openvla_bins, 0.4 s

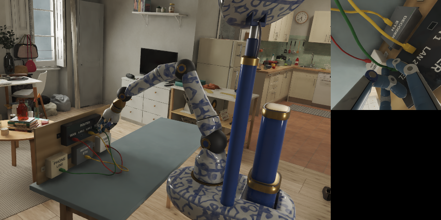R -329 108 1466, -52 74 43, -74 -64 21, 17, tips 0 28 100, 11 3 148, -10 4 149. Base. Camera 710, 8 -96 -27

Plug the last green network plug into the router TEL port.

128 128 128 128 128 128 66 128 129 130 132 132 127 123 131 127 128 128 128
